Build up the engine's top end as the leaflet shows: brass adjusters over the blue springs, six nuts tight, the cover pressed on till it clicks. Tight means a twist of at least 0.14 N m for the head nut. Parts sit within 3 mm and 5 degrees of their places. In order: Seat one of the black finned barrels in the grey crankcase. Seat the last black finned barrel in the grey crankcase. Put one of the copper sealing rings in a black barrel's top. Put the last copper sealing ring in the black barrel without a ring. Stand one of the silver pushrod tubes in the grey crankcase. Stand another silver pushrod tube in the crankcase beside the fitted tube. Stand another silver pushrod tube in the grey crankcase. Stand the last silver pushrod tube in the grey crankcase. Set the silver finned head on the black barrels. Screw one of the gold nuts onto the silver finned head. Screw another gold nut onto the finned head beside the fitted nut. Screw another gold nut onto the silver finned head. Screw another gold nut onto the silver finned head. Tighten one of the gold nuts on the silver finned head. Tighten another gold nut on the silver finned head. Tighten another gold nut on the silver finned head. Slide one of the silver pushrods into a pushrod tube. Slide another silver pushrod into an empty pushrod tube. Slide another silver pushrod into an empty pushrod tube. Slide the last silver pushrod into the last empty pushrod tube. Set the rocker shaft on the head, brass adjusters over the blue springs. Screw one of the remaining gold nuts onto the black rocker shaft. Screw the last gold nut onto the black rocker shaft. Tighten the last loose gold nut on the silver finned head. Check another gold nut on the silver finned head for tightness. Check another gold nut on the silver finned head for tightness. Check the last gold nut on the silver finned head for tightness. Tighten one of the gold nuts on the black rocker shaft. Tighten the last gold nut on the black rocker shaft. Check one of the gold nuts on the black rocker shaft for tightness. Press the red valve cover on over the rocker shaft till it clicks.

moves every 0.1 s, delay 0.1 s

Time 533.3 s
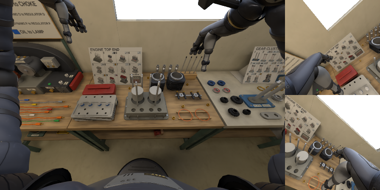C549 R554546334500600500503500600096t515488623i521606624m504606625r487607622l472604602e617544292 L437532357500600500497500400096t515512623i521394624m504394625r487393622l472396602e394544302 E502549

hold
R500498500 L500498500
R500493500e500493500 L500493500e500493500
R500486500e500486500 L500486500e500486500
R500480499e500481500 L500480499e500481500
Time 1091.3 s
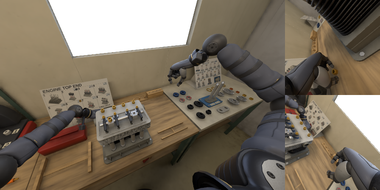C539 R545568361500600499425500566014t515526624i515567625m506544574r490540566l479539559e620553301 L426652358491598518410500456018t515476624i515430625m506457574r490460566l479461560e395585266 E477539

hold
Lt500496500i500503500
Lt500495500i500504500
Li500504500
Lt500496500i500504500
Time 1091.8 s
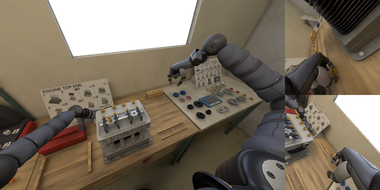C539 R545568361500600499425500566014t515526624i515567625m506544574r490540566l479539559e620553301 L426652358491598518410500456013t515473624i515433625m506457574r490460566l479461560e395586266 E477539

Lt500497500i500504500
Lt500497500i500504500
Lt500497500i500504500
Lt500496500i500504500
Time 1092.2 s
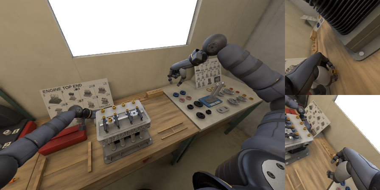C539 R545568361500600499425500566014t515526624i515567625m506544574r490540566l479539559e620553301 L426652358491598518410500456007t515469624i516438625m506457574r490460566l479461560e395586266 E477539

Lt500499500i499500500
Lt500497499i501504499r500500499
Lt500493497i501508497m500500497r500500497l500500498
Lt501489497i502512496
Li502510497m500500497r500500497l501500497
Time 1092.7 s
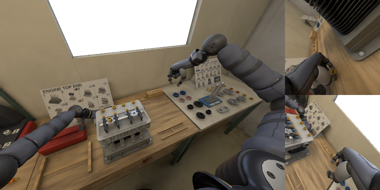C539 R545568361500600499425500566014t515526624i515567625m506544574r490540566l479539559e620553301 L426652358491598518410500456005t515468624i516440625m506456573r490460565l479461559e395586266 E477539

Lm500500497r500500497
Lm500500497r500500497l501499497
Lm500500497r500500497
hold
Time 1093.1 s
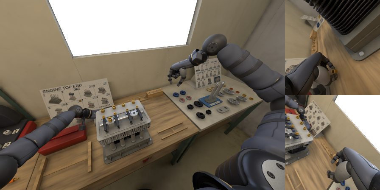C539 R545568361500600499425500566014t515526624i515567625m506544574r490540566l479539559e620553301 L426652358491598518410500456004t515467624i516440625m507456569r491460561l479461556e395586266 E477539

L500498500m500500497r500499497l500500498
L500488500
L501475500500499500500m500500497l500500498
L507462497500497500500m500500497r499499498l500499498
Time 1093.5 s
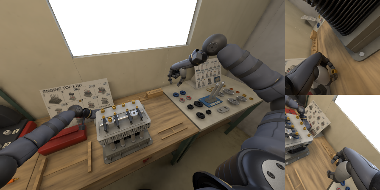C539 R545568361500600499425500566014t515526624i515567625m506544574r490540566l479539559e620553301 L426650358491598519410500456004t515467624i516440625m507456566r491459558l479460553e394585266 E477539

L513453494500494500500e483473494
L516449492500492500500m500499499r499499499l500499499e483468494
L518448491500492500500
L518448491500492500500
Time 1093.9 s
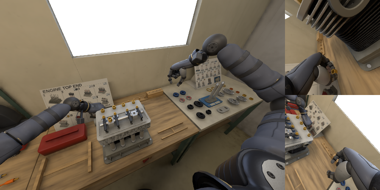C539 R545568361500600499425500566014t515526624i515567625m506544574r490540566l479539559e620553301 L431631357489598518414500449004t515467624i516440625m507456563r490458556l478459551e388574264 E477539

L518447491499491499500
L518447491499491499500
L520448490500491500500e498469501
L524451488500490500500e502467504
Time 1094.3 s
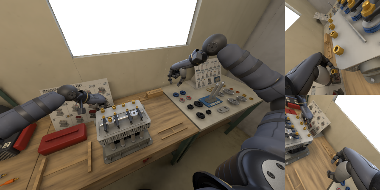C539 R545568361500600499425500566014t515526624i515567625m506544574r490540566l479539559e620553301 L439608353487598517421500438004t515467624i516440625m507455563r490458556l478459551e384562263 E477539

L529455486499489500500e506469507
L536461483499487500500e509471508
Re499500500 L541468481500485500500
L545477478500483500500
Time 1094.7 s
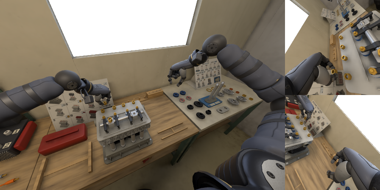C539 R545568361500600499425500566014t515526624i515567625m506544574r490540566l479539559e620553301 L451589346484598514433500426004t515467624i516440625m507455563r490458556l478459551e386549265 E477539

L548482477500482500500
L549486476500483500500t503490497r500499500
L550486476500483500500
L549487477500483499500
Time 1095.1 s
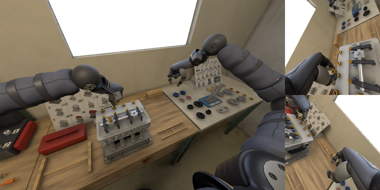C539 R545568361500600499425500566014t515526624i515567625m506544574r490540566l479539559e620553301 L471580337481598510453500412004t516467624i516440625m507455563r490458556l478459551e397538273 E477539

L546488478500483499500
L534496483499488500500
L521504490499493500500t500491497
L508505496
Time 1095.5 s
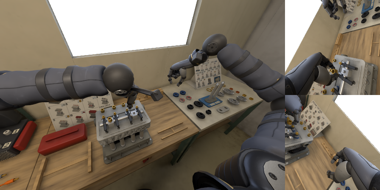C539 R545568361500600499425500566014t515526624i515567625m506544574r490540566l479539559e620553301 L489576327480598506474500403004t517467624i516440625m507455563r490457556l478459551e413530282 E477539

R498500500 L501502499500499500500
hold
hold
hold
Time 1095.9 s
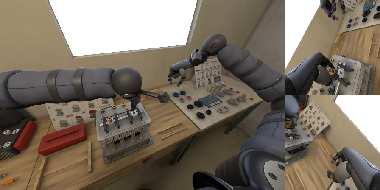C539 R545568361500600499425500566014t515526624i515567625m506544574r490540566l479539559e620553301 L492578326480598505477500403004t516467624i516440625m507455563r490457556l478459551e417530283 E477539

hold
hold
L499506499
L500512499e500503501
